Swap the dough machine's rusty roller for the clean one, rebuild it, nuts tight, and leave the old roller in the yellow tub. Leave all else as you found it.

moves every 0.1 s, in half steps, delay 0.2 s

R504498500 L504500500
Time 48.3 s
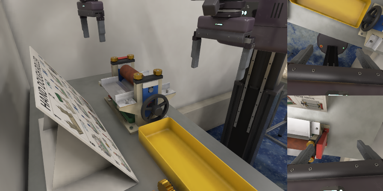C528 R451535433500600500431500573110e506446481 L544542360500600500431500573110e595435316

hold
R504500500
R506502501496500498500 L502498501
R509504500495500497500
R512506499493502497500
R515508496489502495500
R519510491487500494500
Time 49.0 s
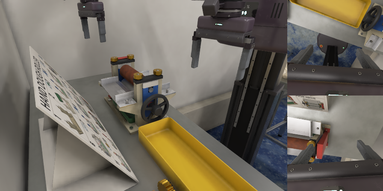C528 R451535433501600498432503573110e506447482 L544542360500600500431500573110e595435316

R521514488486498493500e495534524
R523516484482498491500e494542526
R528518478481498489500e495544524
R531520471479496488500e493548523
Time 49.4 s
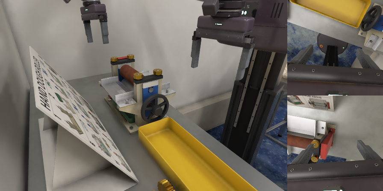C528 R454538431506599488432513572110e506452487 L544542360500600500431500573110e595435316

R536518462476494489500e492552521
R538518452475490488500e489558519
R543516441475488488500e483564512
R548512432473486487500e481566507
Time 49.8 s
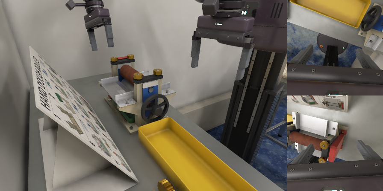C528 R460543425515595473432530567110e506463493 L544542360500600500431500573110e595435316

R554506424471482486500e478566499
R557500416471478486500e471570491
R561494412472476489500e467572480
R564488411473474492500
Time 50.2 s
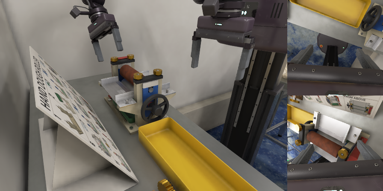C528 R470546410528585456429549550110e502476495 L544542360500600500431500573110e595436316

R562484414474472494500
R559484422478472496500e465548461
R555482426478470499500e466532455
R553480430481470502500e464520450
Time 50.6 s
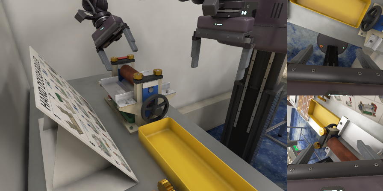C528 R483544390544573447426562524110e495490490 L544542360500600500431500573110e595435316

R555480435484470506500e465512448
R556478438485468508500e467506443
R558478443487468509500e466498440
R557480449490468513500e465488437
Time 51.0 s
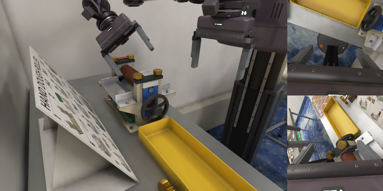C528 R495540375555566449422563498110e488495479 L544542360500600500431500573110e595436316

R554482455491466515500e471478435
R551484462492468516500e475466440
R548486469496468518500e481456436
R540488477499470522500e485450438
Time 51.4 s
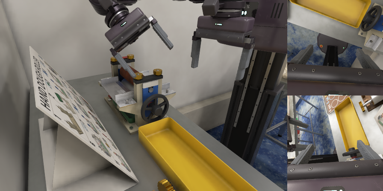C528 R506536363561568459421554472110e481492466 L544542360500600500431500573110e595435316

R533492482500472524500e492444441
R525496490500472524500e498440448
R516496494502476525500e503436455
R505498498505478527500e508434455
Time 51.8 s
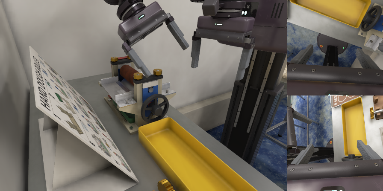C528 R515534357558576471422541453110e478481453 L544542360500600500431500573110e595435316

R499498502505480527500e513434458
R491498505505484527500e520434463
R483496508507486528500e523434471
R478494509508488526500e526436473
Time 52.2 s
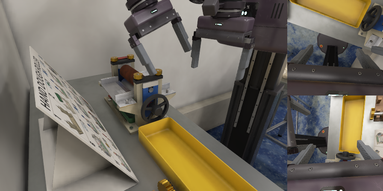C528 R516534357546587483425528440110e480467445 L544542360500600500431500573110e595435316

R473492510506490525500e528440478
R471492511506492525500e531444481
R469490514507494523500e532448484
R469486514506494520500e532454488
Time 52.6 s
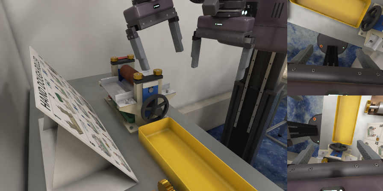C528 R510533358529595491427516434110e485453440 L544542360500600500431500573110e595435316

R470484512506496520500e531458490
R472486513505498518500e528464491
R474486512504498515500e526470492
R478486509503500512500e523474493
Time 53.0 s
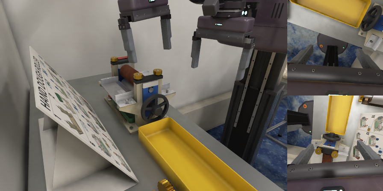C528 R503530361513599496427507432110e492443438 L544542360500600500431500573110e595435316

R481486509503500512500e519480493
R486490507502500510500e514486493
R493492506502500505500e511490494
R496494503501500503500
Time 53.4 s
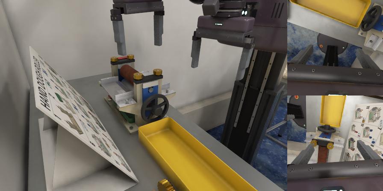C528 R497528364503600499428502431110e497437438 L544542360500600500431500573110e595435316

hold
hold
R504500502
hold
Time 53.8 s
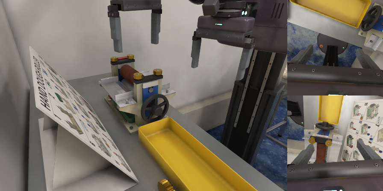C528 R495527364500600500427500431110e499435438 L544542360500600500431500573110e595435316

hold
hold
R504498500
R506496501
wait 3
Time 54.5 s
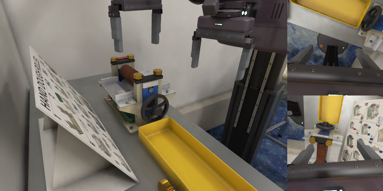C528 R496527364500600500427500431110e499435438 L544542360500600500431500573110e595435316

B499497498
B497489490
B493477478
B488465466
B484455458
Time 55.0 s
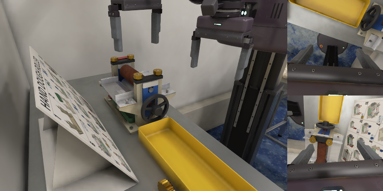C528 R495527366500600500427500432110e498435441 L544542361500600500432500574110e593435318

B483450453
B483450453
B484454456
B487461463
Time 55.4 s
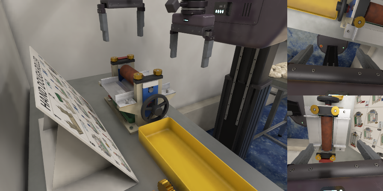C528 R482527399500600500419500441110e495435472 L530542388500600500442500581110e574435338

B491471472
B494484484
R503500493502500501500
hold
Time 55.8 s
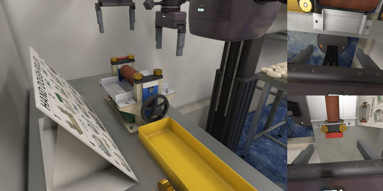C528 R474526431500600499413500451110e495435500 L520542414500600499451501587110e559435358

R505498494
hold
hold
hold
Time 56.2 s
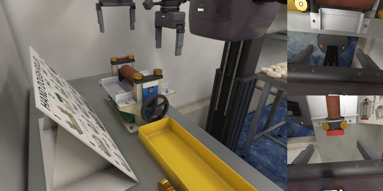C528 R475527430500600500412500452110e496435501 L520542414500600500452500588110e559436359

hold
hold
hold
hold
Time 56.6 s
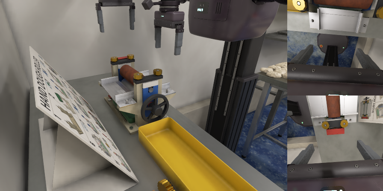C528 R474527432500600500412500452110e496435503 L520542416500600500452500588110e558435360

R503508499500500500490 L497498483500488500472
R504520500500500500479e480518495 L491496467500474500460
R504534497e469530494 L483494446500456500460
R503542495e466536493 L479494428500438500460
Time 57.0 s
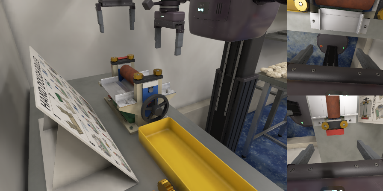C528 R474527432500600500412500452110e496435502 L520542414500600500449500586110e558436359

R503550493e465538490 L477494418500426500460
R505554494e465542490 L477494416499422502460
R504548495e472536489 L479496422499430502472
R503540499 L481500432500442500500
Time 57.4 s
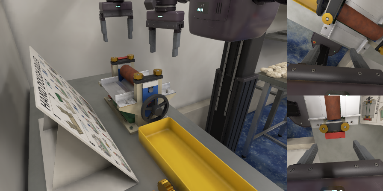C528 R474537431500600500412500452089e489443501 L515541399501600500417500556070e563438350

R503528499 L488510455500462500500
R504520502 L493518477498482499500
R504510502 L498514490497494501500
hold
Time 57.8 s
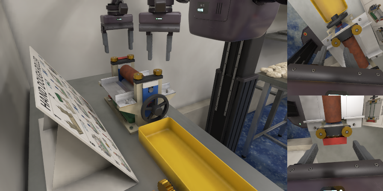C528 R475546430500600500412500452089e484449499 L510542385500600501401500516042e567442343

hold
L504498502500500500500
hold
hold
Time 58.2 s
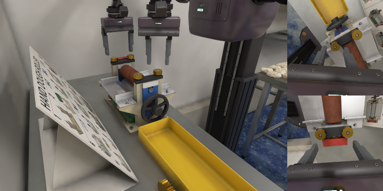C528 R475547430500600500412500452089e484449499 L510544384500600500401500513042e566443343

R500498500 L502498501
L504498502
hold
hold
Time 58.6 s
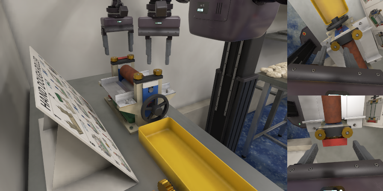C528 R474547430500600500412500452089e484449499 L510544384500600500401500513042e566443343

hold
R501512503
R502526505e486522498
R503532504e480534500
R502534501
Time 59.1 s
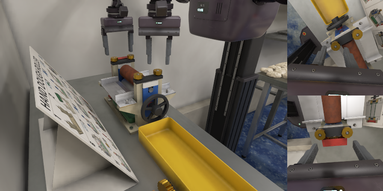C528 R474548430500600500412500452089e484450499 L510544384500600500401500513042e566443343

R502534501
R502530501
R503520499
R503510499499500502478
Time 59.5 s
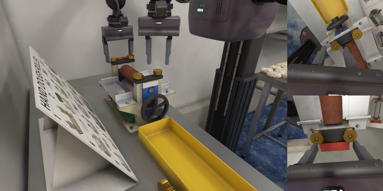C528 R474556431500600500412500452089e480456499 L510544384500600500401500513042e566443343

R504506502
hold
R502500501
hold
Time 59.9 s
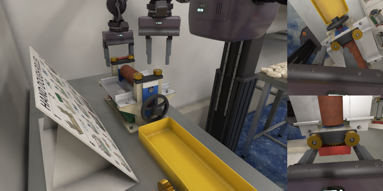C528 R474559431500600500412500452089e479457498 L510544384500600500401500513042e566443343

hold
R503498499500500500492
hold
hold
R502488501
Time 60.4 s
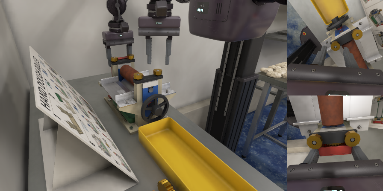C528 R474560431500600500412500452072e479457498 L510544384500600500401500513042e566443343

R502474501
R504462502
R504454502
R499448506
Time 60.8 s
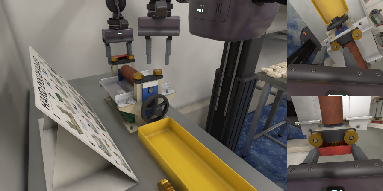C528 R474556431500600500412500452072e480456498 L510544384500600500401500513042e566443343

R494444513e516476518
R487446527e518478528
R482452538e516484536
R477462535
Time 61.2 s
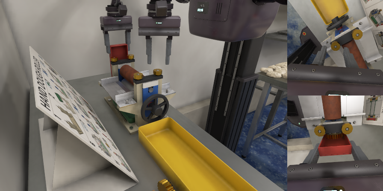C528 R473545433500600500412500452072e483452502 L510544384500600500401500513042e566443343

R471474528
R456500532
R440526543
R431542549
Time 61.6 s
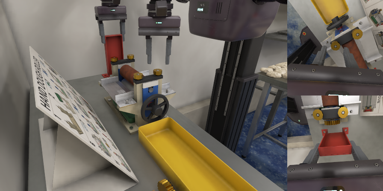C528 R467539440500600500412500452072e486450510 L510544384500600500401500513042e566443343

R430548551e491522509
R433548548e488530507
R442546543e483540508
R461542530e484536501
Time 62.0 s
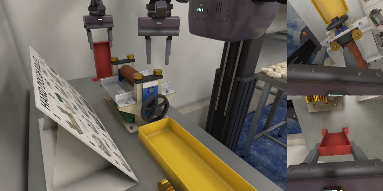C528 R451548451500600500412500452072e484455514 L510544384500600500401500513042e566443343

R482534516e486528496
R496518505
hold
hold
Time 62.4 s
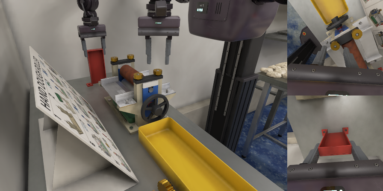C528 R443558457500600500412500452072e482462516 L510544384500600500401500513042e566443343

hold
R503498499
hold
R503504499
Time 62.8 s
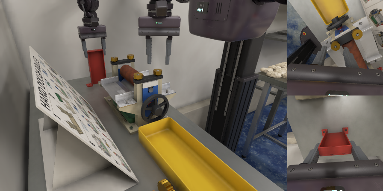C528 R443558457500600500412500452072e481463516 L510544384500600500401500513042e566443343

R503512499
R504518500e491520496
R504516500e490526498
R502512501500500500517
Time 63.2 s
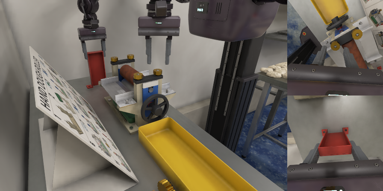C528 R443560457500600500412500452072e481464516 L510544384500600500401500513042e566443343

hold
R503500499
hold
hold
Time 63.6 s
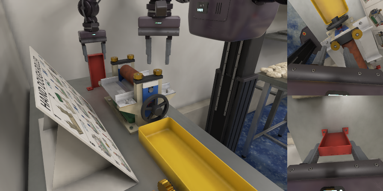C528 R443563457500600500412500452072e480467516 L510544384500600500401500513042e566443343

hold
R503498499
hold
hold
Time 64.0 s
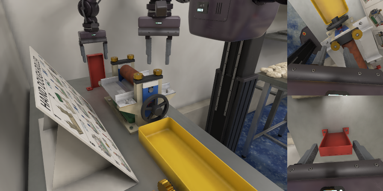C528 R443563457500600500412500452089e480467516 L510544384500600500401500513042e566443343

hold
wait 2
R504498500
hold
hold
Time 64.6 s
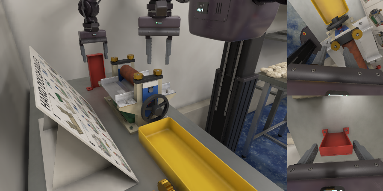C528 R443563457500600500412500452089e480467516 L510544384500600500401500513042e566443343

hold
R503484499
R503468499
R503454499
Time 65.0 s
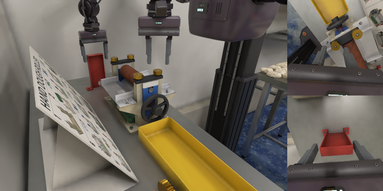C528 R443562457500600500412500452089e480467517 L510544384500600500401500513042e566443343

R505448498500502500487
R513444486500512500500
R525446470500524500460
R539458450500542500462e496478467
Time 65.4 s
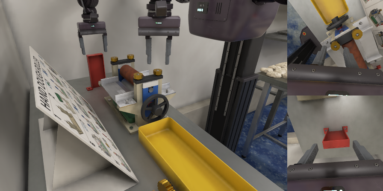C528 R444553456500600499411500453089e482464518 L510544384500600500401500513042e566443343

R551472433501562498473e495470454
R557480425500574500500e497468445
R560482424500580500500e499472442
R559484426500584500500e495482440
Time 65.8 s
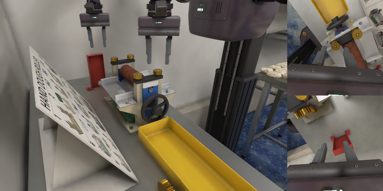C528 R452545445500600500401500489042e482459512 L510544384500600500401500513042e566443343

R558484428500582500500e498480437
R555488431498572499500e500484438
R549492437498560499500e497496445
R536506457499540497500
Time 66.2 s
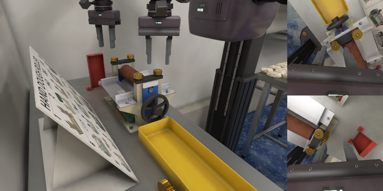C528 R464541428499600500412499548042e481454500 L510544384500600500401500513042e566443343

R520516476500520500500
R509514491500508500500
hold
hold
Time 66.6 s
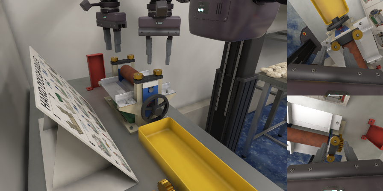C528 R471543420500600500427500569042e481454491 L510544384500600500401500513042e566443343

hold
hold
hold
R501500503
hold
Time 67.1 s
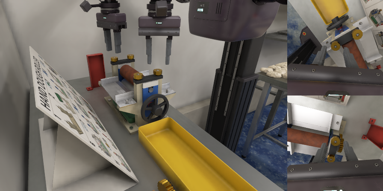C528 R471543420500600500427500569042e480454491 L510544384500600500401500513042e566443343

hold
hold
R504510502 L502510501
R504524502500498500500 L501524503
R501530503 L501530503
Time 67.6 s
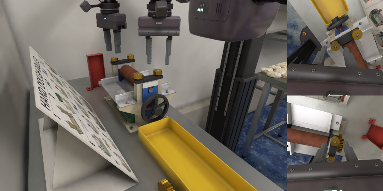C528 R471544420500600500427500569042e480454491 L510544384500600500401500513042e566443343

R500528500 L502530501
R503522499 L502522501
R504514502499500502466 L504514502500500500465
R504506502 L504506502
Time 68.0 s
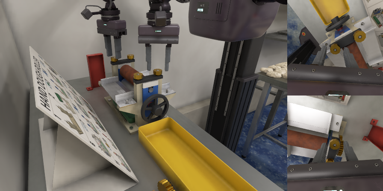C528 R471550420501600500427500568042e479457491 L510550384500600500401500513042e563446343

R504502502 L504502502
hold
R502500501 L503500499
hold
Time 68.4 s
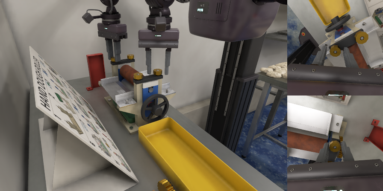C528 R471552420500600500427500568026e478458491 L510552384500600500401500513037e562447343

hold
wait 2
R502500501500450500500e506488492 L503500499500450500500
R502500501500400500500 L503500499500400500500
R502500501500382500500e511476490 L503500499500382500500e493522486
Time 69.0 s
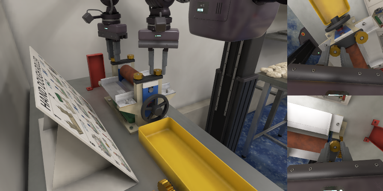C528 R471552420500600500427500568026e478458491 L510552384500600500401500513026e562447343

R502500501500382500500 L503500499500382500500
R502500501500382500500 L503500499500382500500
R502500501500382500500 L503500499500380500500
R502500501499380502500e506492492 L503500499500380500500e496520489
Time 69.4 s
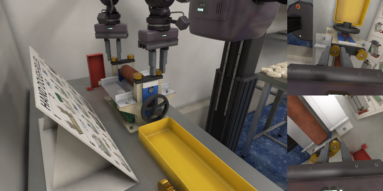C528 R471552420500600500400500493026e481453489 L510552384500600500423500437026e561451340

R502500501499382502500e500502496 L503500499500382500500
R502500501499382502500 L503500499500382500500
R502500501499382502500e496506498 L503500499500382500500
R502500501499382502500 L503500499500382500500e497500501
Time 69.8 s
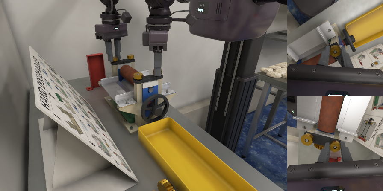C528 R471552420500600500443500418026e482451488 L510552384500600500502500400026e561456337

R502500501499382502500e496506498 L503500499500380500500
R502500501499382502500 L503500499500382500500e496502503
R502500501500382500500e496506500 L503500499500382500500e497496505
R502500501500380500500 L503500499500382500500
